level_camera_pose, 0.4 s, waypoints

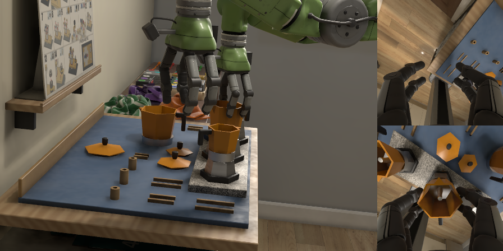R 119 341 1435, 0 100 0, -47 0 88, 64, tips 19 -40 146, 18 39 147, -18 39 146, -18 -40 147. L 14 244 1050, 0 100 0, -48 0 88, 61, tips 18 38 146, 18 -38 147, -18 -38 147, -18 38 147. Base. Camera 1329, 2 26 96, 100 -8 0
R530585609500600500453500588064t500500500i500500500m500500500r500500500 L504561512500600500452500588061t500500500i500500500m500500500r500500500 B500500500

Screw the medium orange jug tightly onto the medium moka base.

R530586609501600500481500598044t500518497i500474494m500474494r500526494 Li500499500
